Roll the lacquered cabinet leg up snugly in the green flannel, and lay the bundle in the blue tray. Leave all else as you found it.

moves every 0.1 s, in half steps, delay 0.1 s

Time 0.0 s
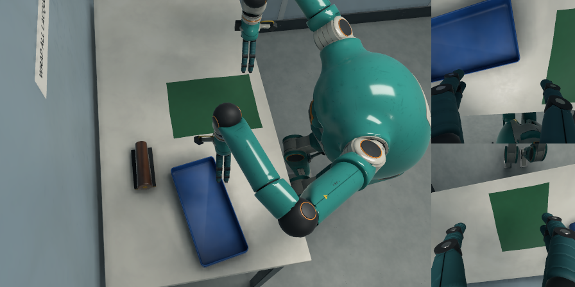C563 R539749466500600499505499400126t500425646i512574647m488574647e564706536 L520766379500600500496500600126t500575645i512426647m488426647e561719317

hold
R500494500e492508499 L500494500e494504501
R500480500e480514499 L500480500e492510499
R500464500500500502500e473510496 L500464500e490506501
R502452500e475502492 L500450500500500502500e490496503
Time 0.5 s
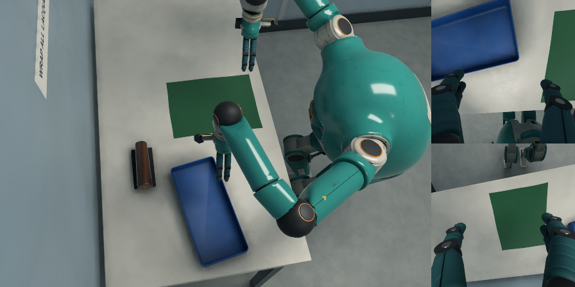C563 R539747466500600499505499400126t500425646i512574647m488574647e562708535 L520764379500600500496500600126t500575645i512426647m488426647e560720317

R502450500e478496489 L502448500e493490507
R500460500e484492490 L502460500e495486507
R500468500e489488493 L500470500e497484505
R500466500e489484493 L500466500e497478507
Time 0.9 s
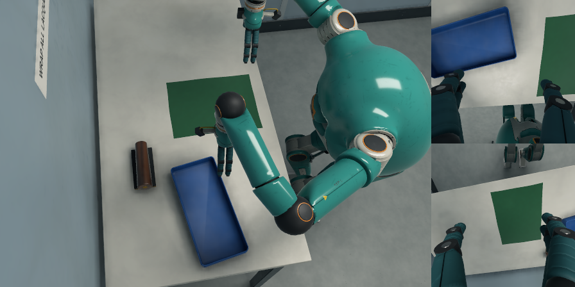C563 R539736466499600499505499400126t500425646i512574647m488574647e558707534 L520753379499600500496500600126t500575645i512426647m488426647e559718318

R500460500e489484492 L500460500e499476508
R498468500e488488490 L500468500e499480508
R496484501e489498492 L498486500500500498500e497494507
R498498498e491506495 L498500500e497502505
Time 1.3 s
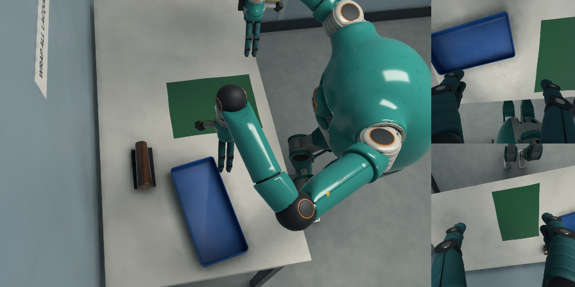C563 R539728466499600499505499400126t500425646i512574647m488574647e555704532 L520746379499600500496500600126t500575645i512426647m488426647e559714319

R500504500502500498500 Le496510503
R500500500
hold
hold
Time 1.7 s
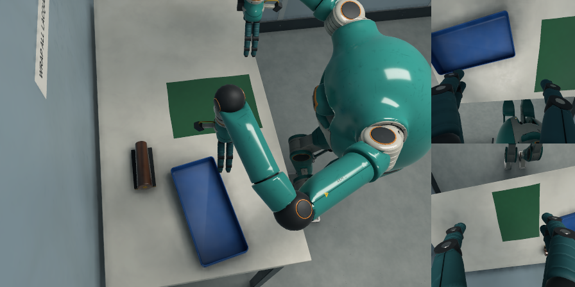C563 R539729466501600500505500400126t500425646i512574647m488574647e554705531 L520747379500600500496500600126t500575645i512426647m488426647e558715320

E506499
E523497
E541495
E546494
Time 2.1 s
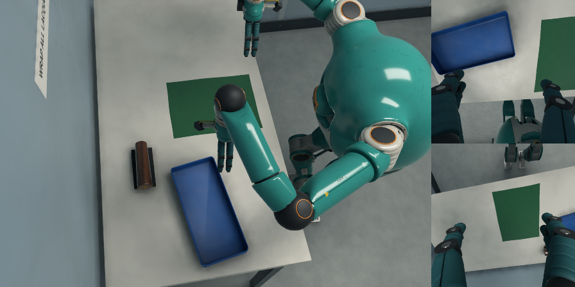C563 R539729466500600500505500400126t500425646i512574647m488574647e554705531 L520746379500600500496500600126t500575645i512426647m488426647e558715320

E533496
hold
hold
hold
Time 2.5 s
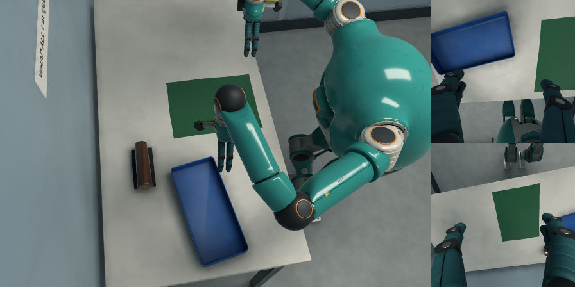C563 R539728466500600500505500400126t500425646i512574647m488574647e554705531 L520746379500600500496500600126t500575645i512426647m488426647e558715320

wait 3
B501499501
B507495505
B517487511
B528479518
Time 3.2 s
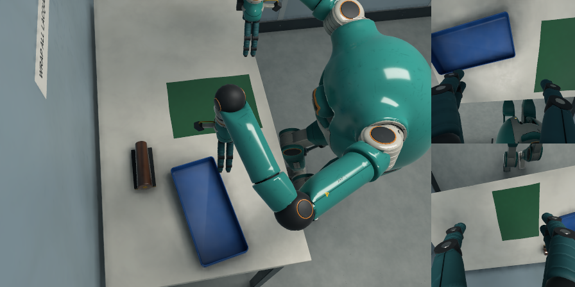C563 R537728466500600500506500400126t500425646i512574647m488574647e552705531 L519746378499600500495500600126t500575645i512426647m488426647e558715320

B536474524
B539472526
B536473524
B531477521
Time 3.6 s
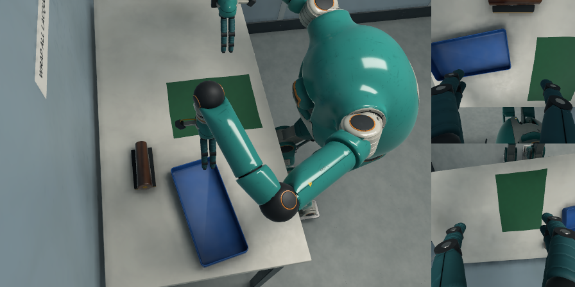C563 R517729470501600500513500401126t500425646i512574647m488574647e531705535 L505746381500600500488500599126t500575645i512426647m488426647e550715324

B522484515
B511492508
hold
hold
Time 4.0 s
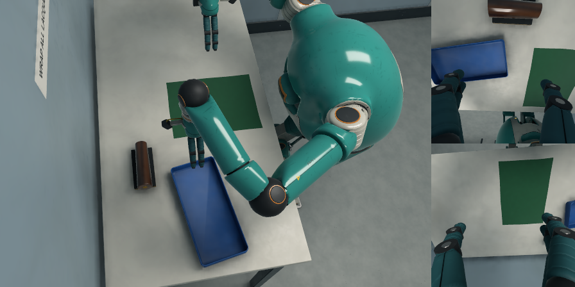C563 R507729471501600500517499401126t500425646i512574647m488574647e515705536 L499747381500600500484500599126t500575645i512426647m488426647e545715327

hold
hold
hold
hold
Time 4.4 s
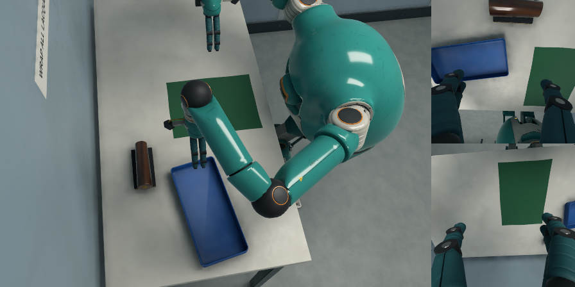C563 R508729470501600500517500401126t500425646i512574647m488574647e516705536 L500746381500600500484500599126t500575645i512426647m488426647e545715327

hold
R503514496500484500500t500506500i500494500m500494500e505494507 L486508500500486500500t500494500i500506500m500506500e497492504
R505530493500468500500t500512500i500488500m500488500e512488512 L472516499500470500500t500488500i500512500m500512500e496482510
R507536493500462500500t500511500i500489500m500489500e514486515 L465520500500464500500t500488500i500512500m500512500e494484511
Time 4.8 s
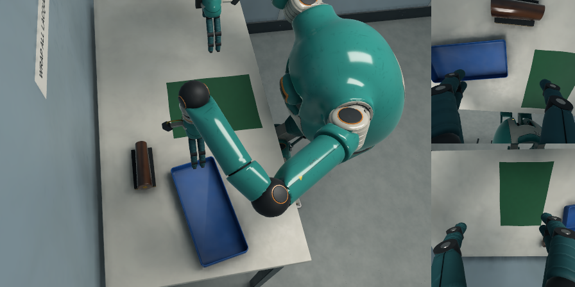C563 R509731470500600500525500403124t500429646i512570647m488570647e516704537 L497747381500600500477500597125t500572646i512430647m488430647e545714327

R507536493500464500500t500509499i500490499m500490499e512486512 L465518500500464500500t500490500i500511500m500511500e494486509
R507536493500464500500t500507500i500489500m500489500e512486510 L466518498500464500500t500493500i500511500m500511500e491492515
R507536493500462500500t500506500i500489500m500489500e507496509 L466520498500464502500t500495500i500511500m500511500
R507534493500462500500t500506500i500488500m500488500e498508500 L465520500500466502500t500495500i500511500m500511500
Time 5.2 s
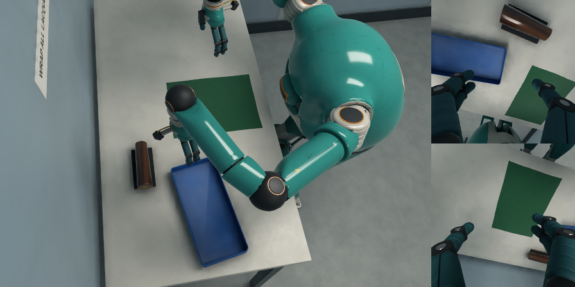C563 R510738468500600500548500412101t500440646i512557647m488557647e519701539 L491751381501600500454500589100t500560646i512443647m488443647e543711330

R508536491500462500500t500507500i500489500m500489500e494516501 L465520500500466500500t500494500i500511500m500511500
R506536491498464500500t500507500i500489500m500489500 L468518499500464500500t500492500i500504500m500504500
R507534493500464500500t500508500i500488500m500488500 L468518499500464502500t500492500i500504500m500504500
R507536493500462498500t500509500i500488500m500488500 L467522501500466502500t500491500
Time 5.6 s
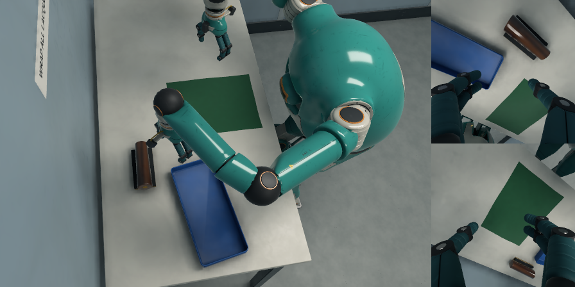C563 R511745466500600500571500429079t500448646i512544647m488544647e518704539 L483755381500600500432500574081t500553646i512455647m488455647e540712334

R508536491500462500500t500509500i500488500m500488500 L465518500500466500500t500497500i500506500m500506500
R507536493500464500500t500509500i500488500m500488500 L466520498500464500500t500501500i500501500m500501500
R507534493500464500500t500509500i500488500m500488500 L465520500500464500500t500498500
R505534493500462500500t500512500i500494500m500494500 L467518501500466500500t500493499i500505499m500505499
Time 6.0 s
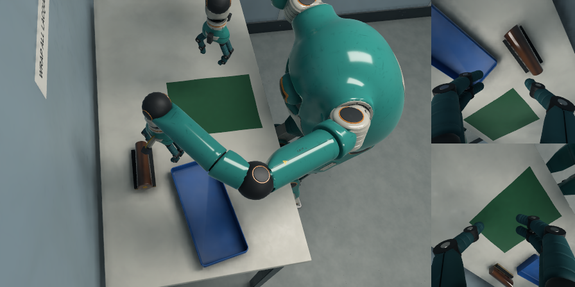C563 R513754465500600500589500455052t500459646i512528647m488528647e516709538 L475760380500600500413500550072t500547646i512458647m488458647e536714338

R505536493500462500500t500512500i500494500m500494500 L465518500500466502500t500498500i500499500m500499500
R507536493500464500500t500512500 L466520498500464502500t500499500
R508536491500464500500t500503499i500497499m500497499 L468520499500464500500i500497500m500497500
R508536491500462500500t500510497i500491497m500491497 L467520501500466500500
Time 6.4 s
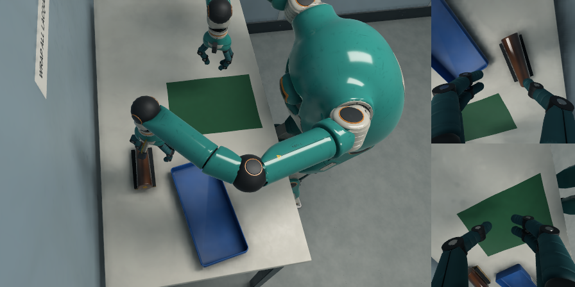C563 R515762463500600500598500482031t500473646i512521647m488521647e514714537 L468765380500600500403500525069t500544646i512458647m488458647e533716343

R507536493500462500500t500503500i500499500m500499500e495518495 L465518500500464502500
R507534493500464500500t500509498i500495499m500495499e496512499 L466518498500464502500
R507532493500466500500t500500501i500503501m500503501e495516493 L470518499500468500500
R503520494500478500500t500500501i500503501m500503501 L482510501498480500500
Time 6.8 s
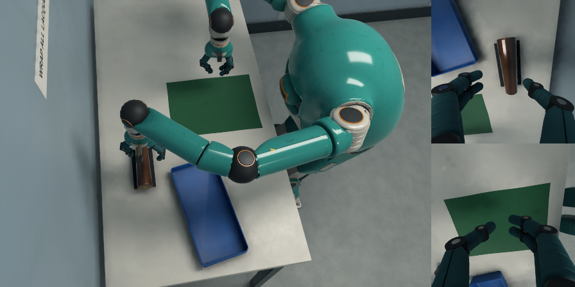C563 R516770461500600500600500510020t500480644i512517646m488517646e513718536 L460769380500600500400500499069t500544646i512457647m488457647e529719350

L492504501
hold
hold
L494526497500492500500t500496500i500504500m500504500
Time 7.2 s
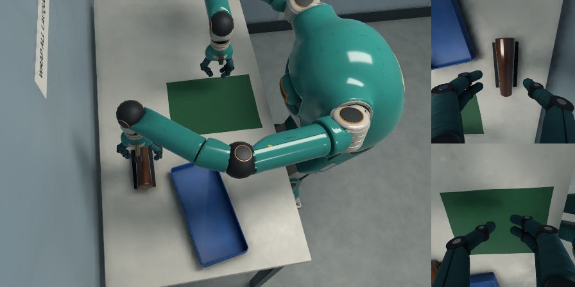C563 R517772461500600500599500517024t500478646i512520647m488520647e512720535 L459770380500600500400500492069t500544646i512457647m488457647e528719353

L489552494500482500500t500495500i500505500m500505500
L491562494500482500500i500505500m500505500
L493558495502488500500t500497499
L496556497t500491498i500507499m500507499
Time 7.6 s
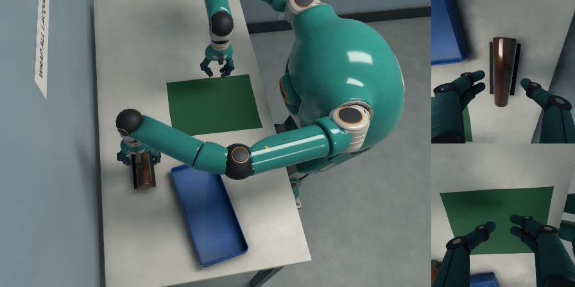C563 R517772461500600500599500516025t500478646i512520647m488520647e512720535 L457780379500600500402500482061t500539646i512462647m488462647e527723354

L500552500500498502500t500497500i500503500m500503500
L500542500t500501500i500500501m500500501
L500530498t500504501i500498501m500498501
L500516500
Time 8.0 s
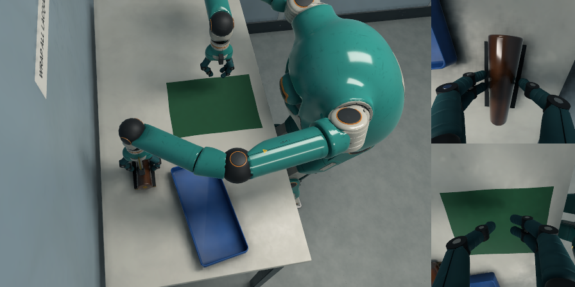C563 R517772461500600500599500516025t500478646i512520647m488520647e512720535 L456790379500600500402500480055t500536645i512464647m488464647e527729354

hold
hold
Lt500496500i500504500m500504500
Lt500492500i500507500m500507500
Lt500494499i500505499m500505499
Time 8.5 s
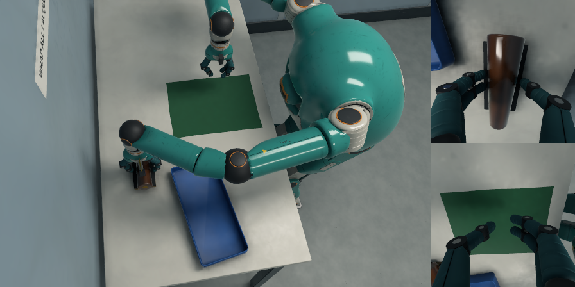C563 R517772461500600500599500516025t500478646i512520647m488520647e512720535 L457791379500600500402500480056t500537646i512464647m488464647e527730354

R500500500 Lt500488497i500510498m500510498
Lt500481494i500515496m500515496
L500500500500500500500t500480494i500516496m500517496
hold
L498492500
L498480500
